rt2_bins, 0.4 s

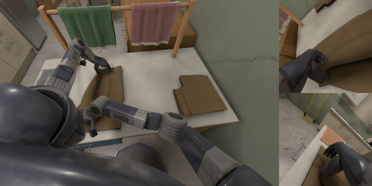R 137 374 833, -8 15 -99, -49 85 17, 41, tips 15 19 125, 21 75 125, 4 75 126, -12 75 122, -28 77 109. L 511 484 830, -8 12 -99, -54 83 14, 41, tips 15 -19 124, 21 -75 125, 4 -74 125, -13 -74 122, -28 -76 109. Base. Head 22 58. Camera 97 29 1438, 49 20 -85, 37 -93 0

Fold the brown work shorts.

0 126 134 128 151 141 121 146 128 128 128 128 128 128 128 128 128 128 128 128 128 128 128 125 129 129 147 139 132 148 128 128 128 128 128 128 128 128 128 128 128 128 128 128 128 128 128 128 128 128
